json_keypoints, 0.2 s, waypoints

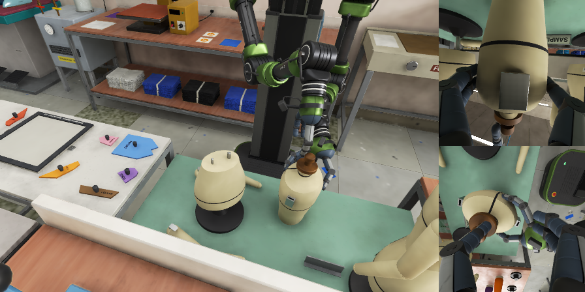R 600 129 259, 0 0 -100, -98 -21 0, 69, tips 0 -43 145, 12 43 146, -12 42 147. L 629 163 150, 89 -27 -36, 29 96 -1, 99, tips 0 58 145, 12 -57 147, -12 -59 147. Base. Camera 1228 81 742, -72 -24 -65, -32 95 1
{"right": {"points": [599.6, 128.4, 379.1, 643.3, 137.9, 259.2, 556.3, 119.5, 259.0], "thumb": [0.0, -43.5, 145.3], "index": [11.5, 42.8, 146.5], "middle": [-11.5, 42.4, 146.6]}, "left": {"points": [522.1, 195.9, 193.4, 646.1, 220.3, 149.2, 611.9, 106.4, 150.2], "thumb": [0.0, 58.0, 145.0], "index": [11.5, -57.3, 147.0], "middle": [-11.5, -58.8, 146.6]}, "base": [0.0, 0.0, 0.000]}

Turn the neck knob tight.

{"right": {"points": [590.3, 144.5, 378.3, 631.7, 154.4, 258.2, 548.1, 135.4, 258.4], "thumb": [0.0, -39.5, 145.3], "index": [11.5, 42.6, 147.3], "middle": [-11.5, 42.4, 146.8]}, "left": {"points": [523.2, 193.7, 188.8, 644.9, 211.2, 143.9, 614.4, 111.3, 143.9], "thumb": [0.0, 17.5, 141.7], "index": [11.5, -27.9, 146.5], "middle": [-11.5, -25.1, 146.2]}, "base": [0.0, 0.1, 0.000]}
